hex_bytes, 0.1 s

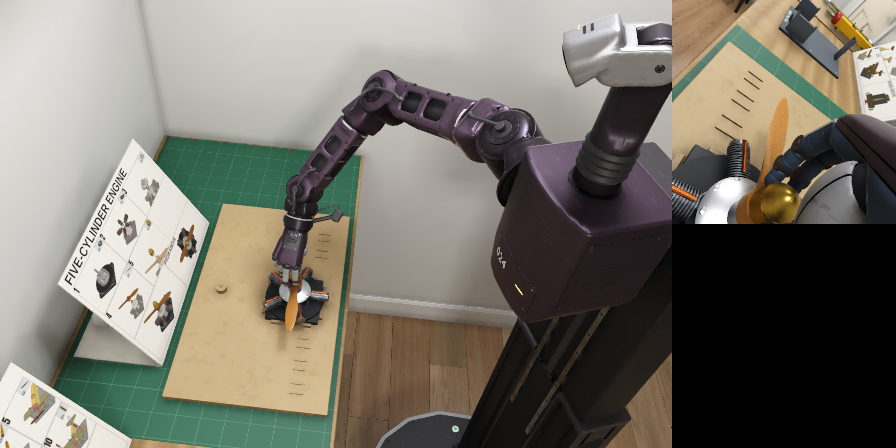R -36 1074 837, 0 100 0, -29 0 -96, 21, tips 11 22 104, 21 55 105, 4 56 105, -9 36 47, -18 35 43. Base. Camera 1179, 4 73 68, 100 -5 0

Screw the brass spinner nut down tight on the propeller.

8027FD8097F17EF8D4EAD800800800800800800800800800800800800800800800800800800
